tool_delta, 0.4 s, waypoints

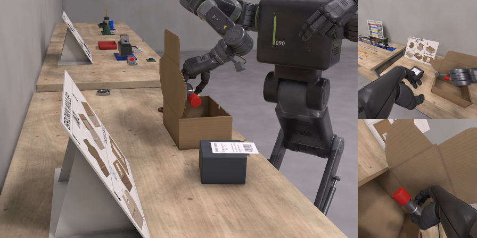R 37 355 1387, -25 91 34, -95 -16 -28, 23, tips 15 27 124, 23 65 125, 6 65 125, -10 43 56, -22 42 51. L 360 153 1268, -51 78 36, 57 0 82, 22, tips 15 -28 124, 24 -65 125, 6 -65 125, -10 -40 66, -22 -39 60. Base. Camera 495, 0 31 95, 100 -1 0

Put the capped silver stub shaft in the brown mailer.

R530488566500500500485t502533487i498483494m500486494r500500500l501499501 L500500500500500500499i500500500m501500500r500500500l500500500 B500500500
